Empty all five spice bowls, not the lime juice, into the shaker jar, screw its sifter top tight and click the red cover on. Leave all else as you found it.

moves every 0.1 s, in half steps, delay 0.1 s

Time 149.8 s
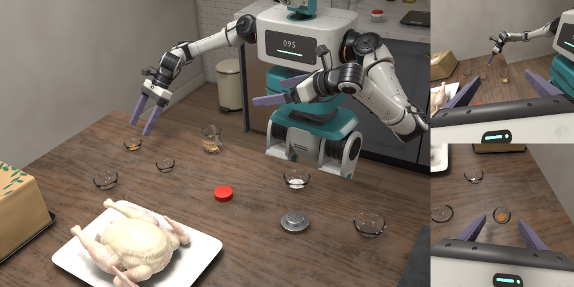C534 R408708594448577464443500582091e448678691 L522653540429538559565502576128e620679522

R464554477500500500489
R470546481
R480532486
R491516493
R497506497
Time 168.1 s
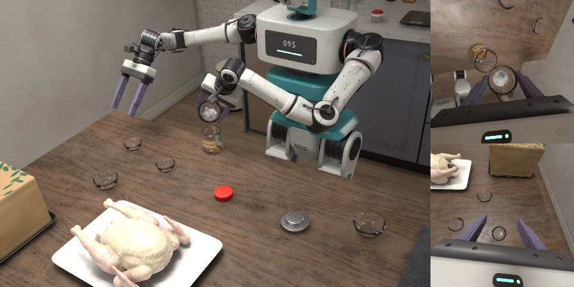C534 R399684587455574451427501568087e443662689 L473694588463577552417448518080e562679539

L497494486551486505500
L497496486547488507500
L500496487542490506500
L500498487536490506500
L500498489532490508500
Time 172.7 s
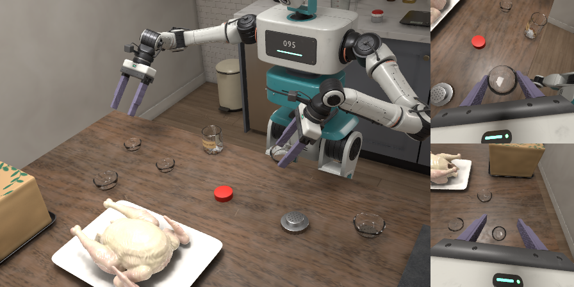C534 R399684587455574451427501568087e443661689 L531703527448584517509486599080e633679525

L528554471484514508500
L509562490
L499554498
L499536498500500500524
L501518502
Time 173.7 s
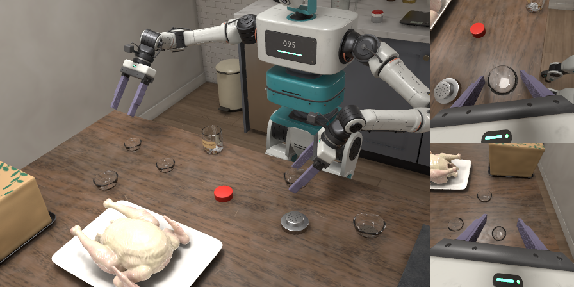C534 R399684587455574451427501568087e443661689 L537719520444582513522500598104e646680531

hold
L506480498
L513460495
L521440488500494500500
L529432481498484501500
L535456466498466501500
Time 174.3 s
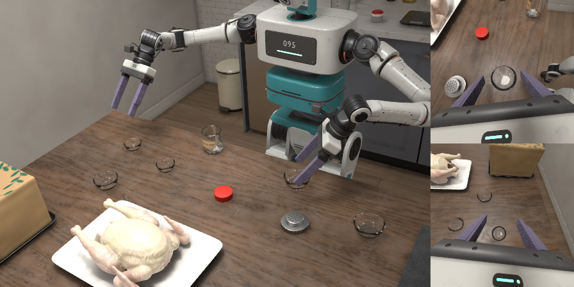C534 R399684587455574451427501568087e443661689 L541709518443582511518500598104e648677531

L535484454501452502500
L534498446499444503500
L535500443499442503500
L538500444499440503500
L541500443499440503503
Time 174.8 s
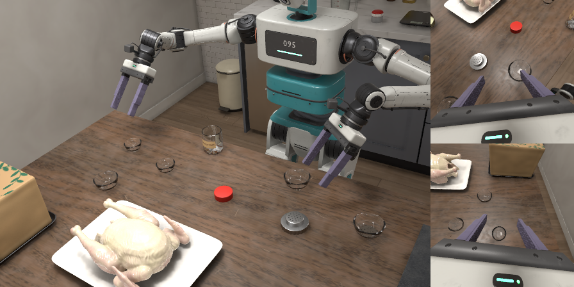C534 R399684587455574451427501568087e443661689 L552705503445581479465501594104e661661536

L541500443498440501500
L542500445498440501500
L542500445499440503500
L545502446499440503500
L547500447498440501500
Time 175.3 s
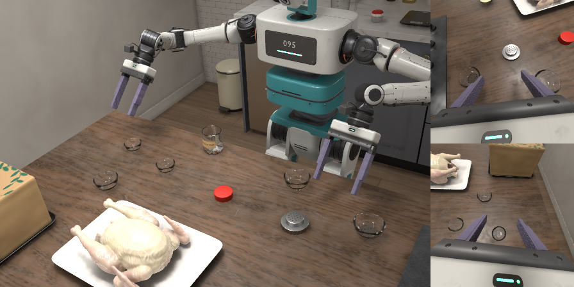C534 R399684587455574451427501568087e443661689 L563705489461579453424501565107e662660537

R500500500 L546500450498440501500
L544500450498442501500
L542500456498444501500
L536500464498454501500
L529500473498464501500
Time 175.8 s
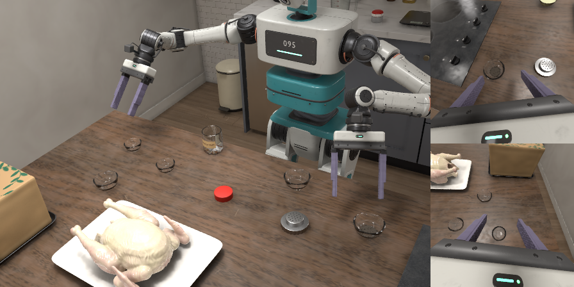C534 R399684587455574451427501568087e443661689 L575705475492578438401500512107e651673532

L522500479498474501500
L514500486500482500500
L506502494500492500500
L501500497
hold
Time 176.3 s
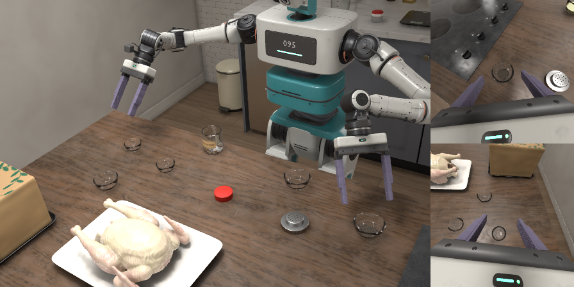C534 R399684587455574451427501568087e443661689 L579705472501578437400500498107e648676531

hold
hold
L500516489
L500532477500498500494
L500548464
L500554458500500500489
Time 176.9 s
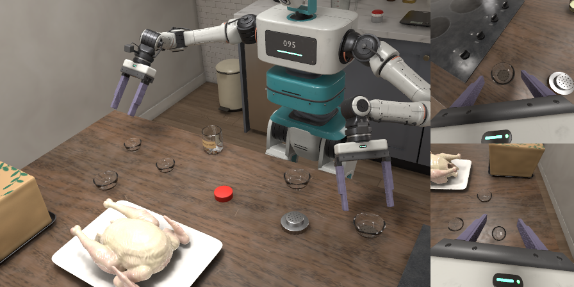C534 R399684587455574451427501568087e443661689 L579710469502578437400500497107e648677531

L500548464
L500532475
L500516487
hold
hold
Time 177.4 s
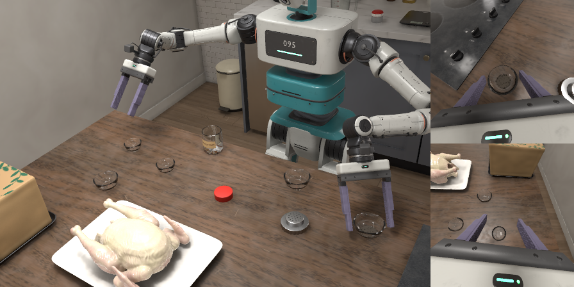C534 R399684587455574451427501568087e443661689 L579719462502578437400500497096e646680532

L500500500500500500478
hold
hold
hold
hold
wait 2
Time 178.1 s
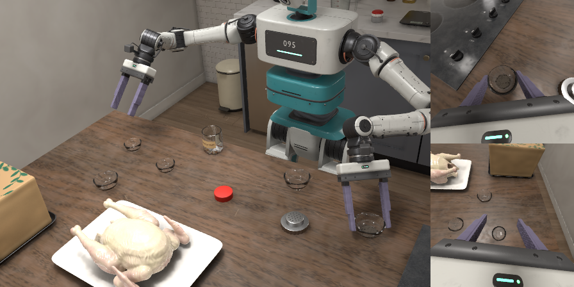C534 R399684587455574451427501568087e443661689 L579719462502578437400500497079e646680532

hold
hold
L500478500
L499452503
L493422509502500499500
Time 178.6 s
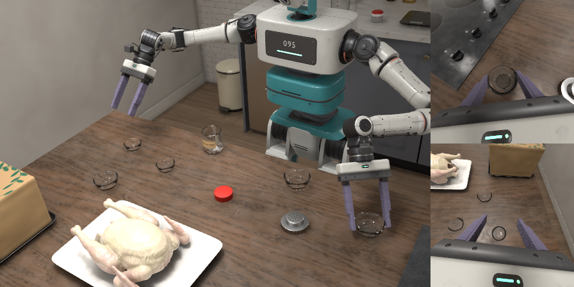C534 R399684587455574451427501568087e443661689 L579718462502578437400500497079e646679531

L482406521504502501500
L459412546508504504500e463476473
L438428571513506506500e459460468
L425444588517508507500e454450465
L420460596518510509500e453450470
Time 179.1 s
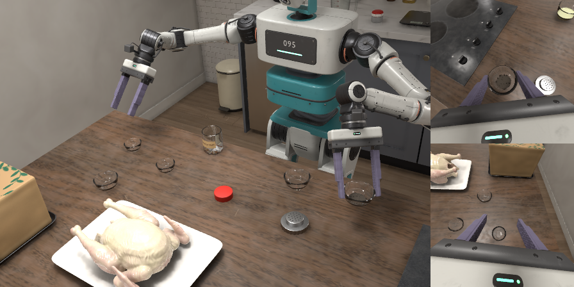C534 R399684587454574451427501568087e443661689 L570696471498581442400498500079e638673525

L415478600519510510500e451452475
L411492603520510510500e450452478
L411500603522510507500e442452480
L410502606522510509500e443450484
L410504606520510510500e445450488
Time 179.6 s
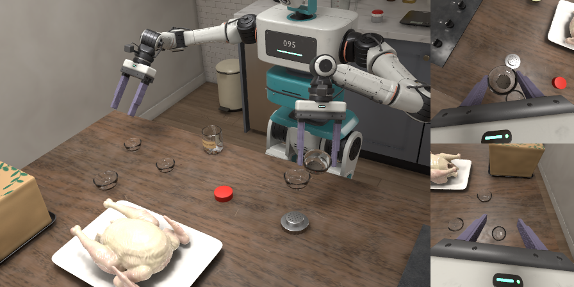C534 R399684587454574451427501568087e443661689 L547690498487589457401490508079e624659518

Re500498500 L412504605520510510500e433464492
L410504606520510510500e425484497
Re500500500 L410504606520510510500e416500502
L412502605520510510500
L412500605520510510500
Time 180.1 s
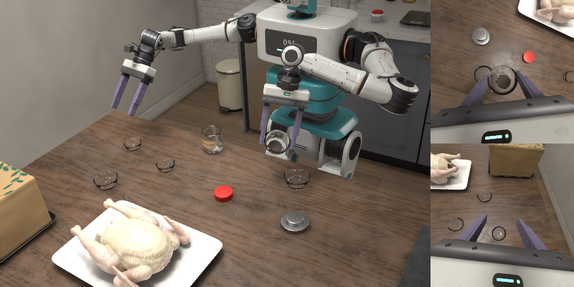C534 R399684587454574451427501568087e443661689 L523690527477594476403480514079e604652516

L411498603520510510500
L414500605520510510500
L414500605520510510500
L413500603518510509500
L413502603518510509500
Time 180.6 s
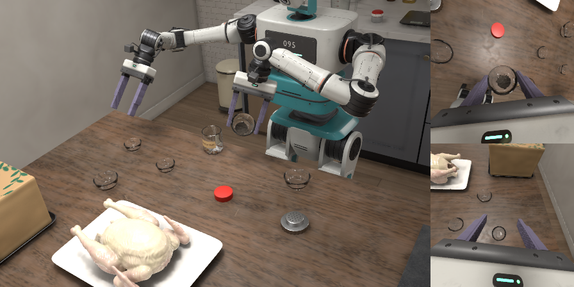C534 R399684587454574451427501568087e443661689 L499690556468595496407469518079e580654522

L415506602519508510500
L420510598519508510500
L427512587516508509500
L443508567513506508500
L462506543508504506500
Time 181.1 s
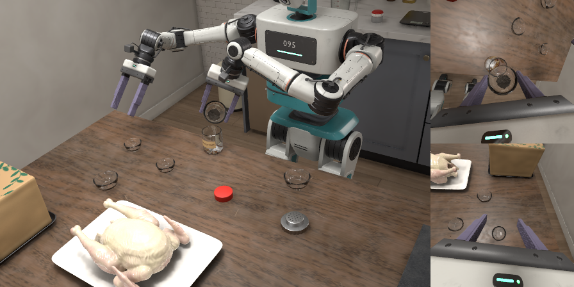C534 R399684587454574451427501568087e443661689 L477692583462591514411459520079e561657534

L481504519
hold
L500500500501500502500
hold
hold
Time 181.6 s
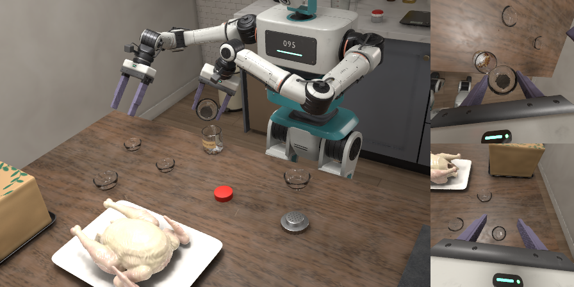C534 R399684587455574451427501568087e443661689 L471693589459589519412456520079e557659537

hold
hold
L501500497507500502500
L501502497516500503500
L502506495525502504500
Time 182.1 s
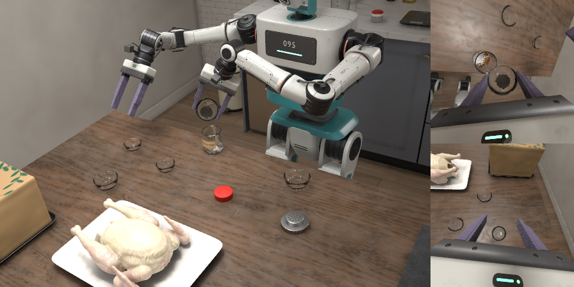C534 R399684587455574451427501568087e443661689 L471693589459589520413455519079e558660536

L502506495532502506500
L502502493541500507500
L503496490548500509500
L502492489550500510500
L502492487551500512500
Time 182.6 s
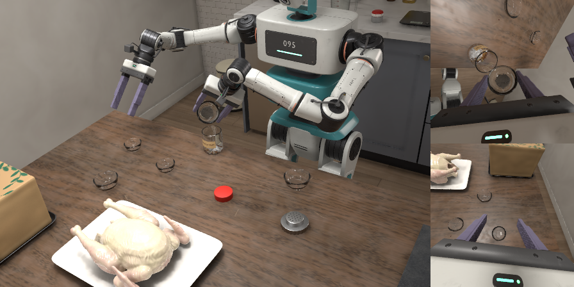C534 R399684587455574451427501568087e443661689 L472694587453572552416446500079e571677532

L502494487548500510500
L502496487543500508500
L502498489536500506500
L501498491532500506500
L501500491530500506500
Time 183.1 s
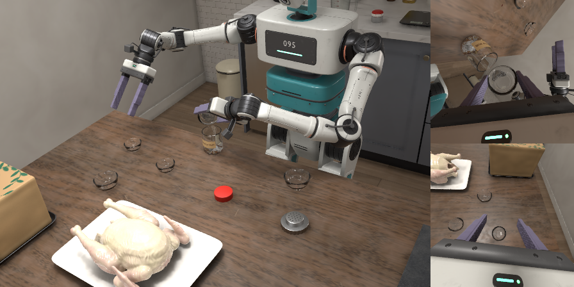C534 R399684587455574451427501568087e443661689 L473692583449544574421443479079e578689534

L503500490530500506500
L503502490530500506500
L501502491532500506500
L501498491532500506500
L503496490529500505500
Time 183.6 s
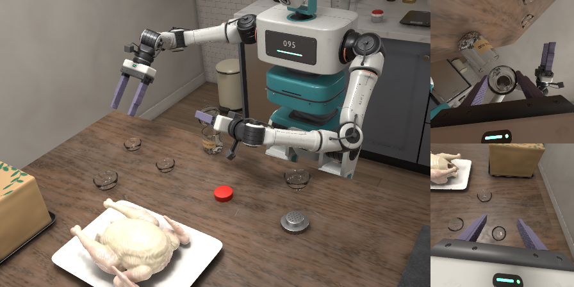C534 R399684587455574451427501568087e443661689 L473693581447517583424447462079e580699540

L503492490529500505500
L500486489527500505500
L501486491523500505500
L502488495516500503500
L501494497509500501500
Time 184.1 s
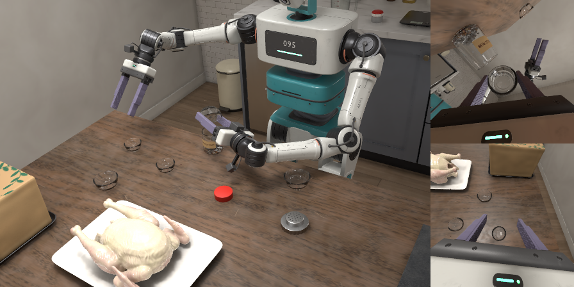C534 R399684587455574451427501568087e443661689 L474690578447493584426455450079e580704546

L500498500503500501500
hold
hold
hold
hold
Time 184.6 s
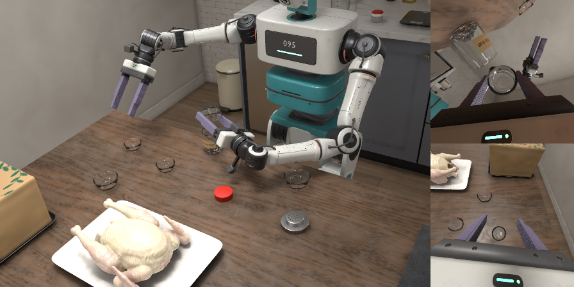C534 R399684587455574451427501568087e443661689 L474689578447489584427456448079e580705547

hold
hold
L499500503493500498500
L498498507484500497500
L498496511473500495500
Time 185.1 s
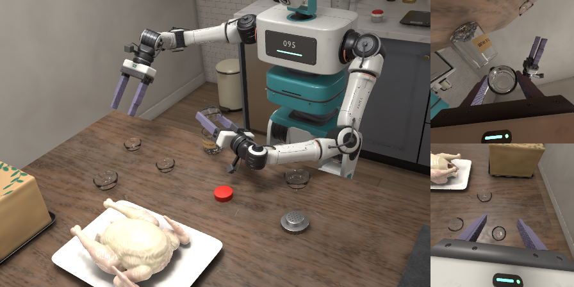C534 R399684587455574451427501568087e443661689 L474689578447491584427456449079e580704546

L498498513463500492500
L502498512452500491500e501458461
L511500502445498488500e503446454
L534504471443496484500
L559512439445496481500
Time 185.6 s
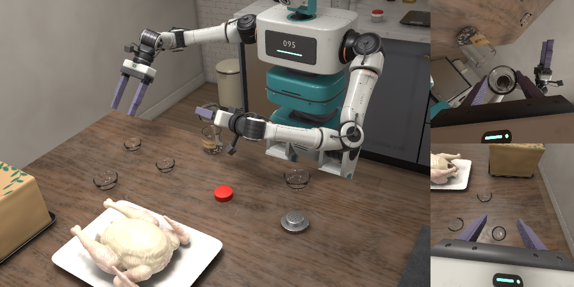C534 R399684587455574451427501568087e443661689 L475689580447533578422445470079e583690533

L576518416451494481500
L583520405458494483500
L586520402462494484500
L587518399462494482500
L587518397462494482500
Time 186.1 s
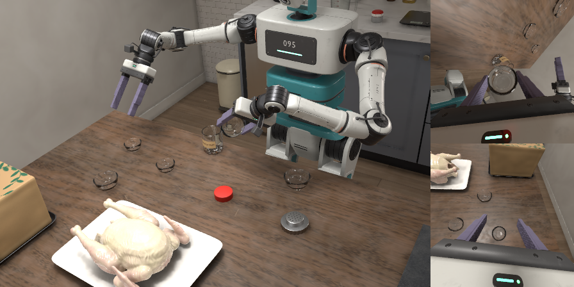C534 R399684587455574451427501568087e443661689 L495693558451567555415449487079e596679523

L587518397462492482500
L589518398462492482500
L589516398462494482500
L589514397462494482500
L589514397462492482500
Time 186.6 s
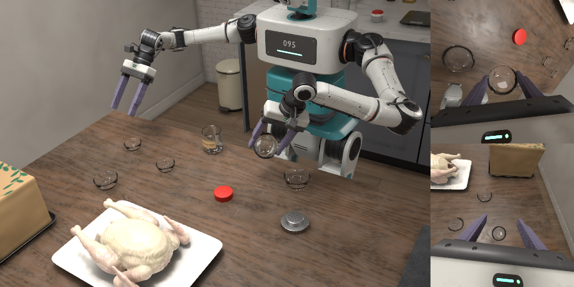C534 R399684587455574451427501568087e443661689 L519698530461589522408461497079e614668518

L589514397462492482500
L589512397460492482500
L589512397460492482500
L589510398462492482500
L589508398462492484500
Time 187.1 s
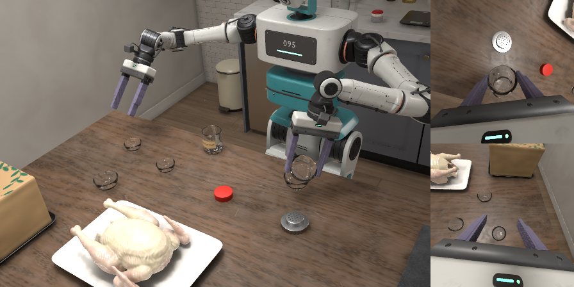C534 R399684587455574451427501568087e443661689 L544702501477596485403477502079e630662519

L589508397460492484500
L589508398460492482500
L587508399462492482500
L583514405464492483500
L573526419467494486500
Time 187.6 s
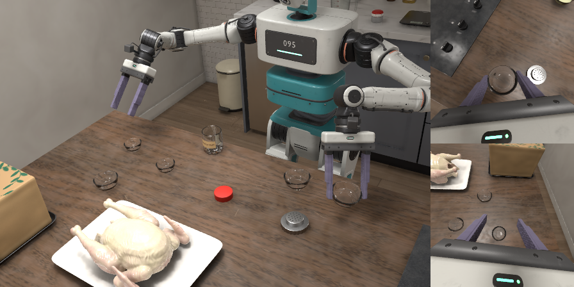C534 R399684587455574451427501568087e443661689 L569704473494587450400494500079e644660524

L544548450480496492500
L517564481493498498500
L501556497
L498538501500500500525
L498518501
